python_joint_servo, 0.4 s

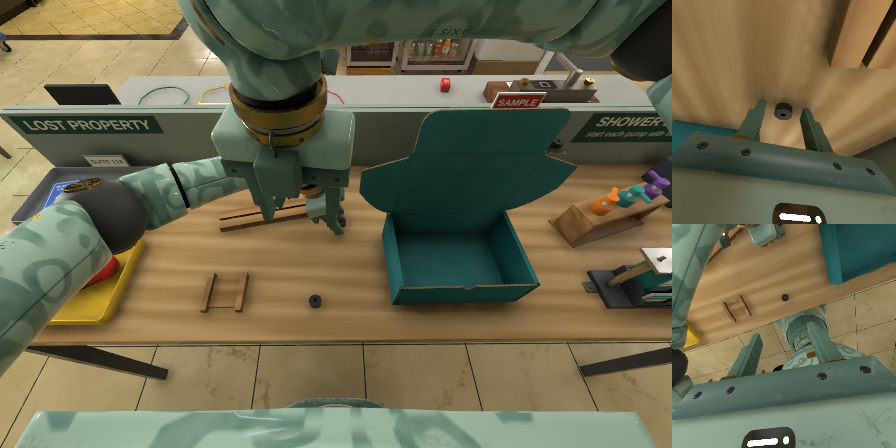R joints 111 6 -84 107 142 -113 -34, 339 42 1095, 1 0 -100, -12 -99 0, 64. L joints 71 14 -85 68 102 -74 -20, 526 -5 819, -1 -37 -93, 100 -2 -1, 48. Torso joints 328. Base. Head 0 55. Camera 142 0 1353, 57 0 -82, 0 -100 0
right.servo_j([1.934, 0.105, -1.474, 1.870, 2.470, -1.972, -0.596])
right.gripper.move(0.064)
left.servo_j([1.246, 0.241, -1.476, 1.188, 1.780, -1.291, -0.345])
left.gripper.move(0.048)
torso.move(0.328)
base.move(0.000, 0.000, 0.000)
head.move(0.001, 0.961)

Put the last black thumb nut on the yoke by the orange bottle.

left.servo_j([1.245, 0.243, -1.477, 1.194, 1.773, -1.286, -0.343])
left.gripper.move(0.005)
